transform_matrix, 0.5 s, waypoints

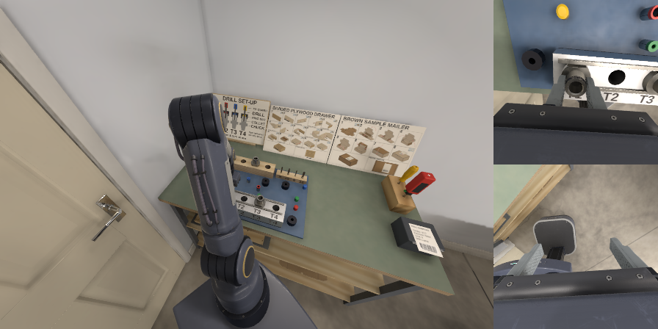R 391 -278 1197, 0 0 -100, 0 -100 0, 110. L 229 496 956, 0 0 -100, 57 -82 0, 32. Base. Head 54 45. Camera 20 67 1597, 42 57 -71, 80 -59 0
right matrix: 1.000 0.000 -0.002 0.391 0.000 -1.000 0.000 -0.278 -0.002 0.000 -1.000 1.197; gripper: 0.110
left matrix: 0.821 0.571 -0.003 0.229 0.571 -0.821 0.003 0.496 -0.001 -0.004 -1.000 0.956; gripper: 0.032
base: 0.000 0.000 0.000
head: 0.934 0.784

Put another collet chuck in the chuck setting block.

right matrix: 1.000 0.000 -0.001 0.391 0.000 -1.000 0.001 -0.278 -0.001 -0.001 -1.000 1.197
left matrix: 0.821 0.571 -0.005 0.229 0.571 -0.821 0.001 0.496 -0.003 -0.004 -1.000 0.953; gripper: 0.046
head: 0.932 0.783
